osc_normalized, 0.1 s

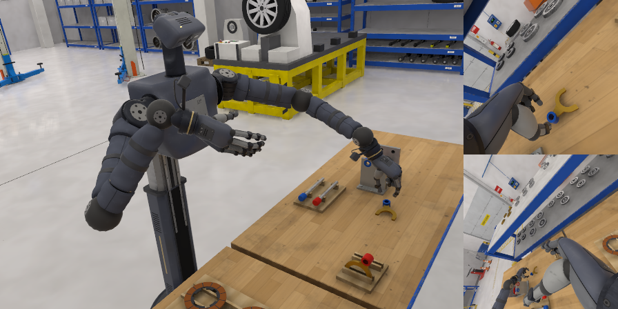R 480 -174 472, 20 96 -21, 89 -27 -37, 96, tips 15 -12 123, 21 106 124, 4 106 125, -13 107 122, -28 104 102. L 690 359 70, 0 9 -100, -100 6 0, 24, tips 15 -19 124, 15 -74 125, 6 -44 75, -10 -40 66, -22 -39 59. Base. Camera 1055 -921 827, -59 69 -41, 78 62 -8

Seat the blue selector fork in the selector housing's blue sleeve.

[0.000, 0.000, 0.000, 0.000, 0.000, 0.000, -1.00, 0.000, 0.000, 0.000, 0.000, 0.000, 0.000, 0.000, 0.000, 0.000, 0.000, 0.000, 0.000, 0.000, 0.000, 0.000, -0.002, 0.009, -0.052, 0.000, 0.000, 0.000, 0.50, 0.000, 0.000, 0.000, 0.000, 0.000, 0.000, 0.000, 0.000, 0.000, 0.000, 0.000, 0.000, 0.000, 0.000, 0.000, 0.000, 0.000, 0.000]
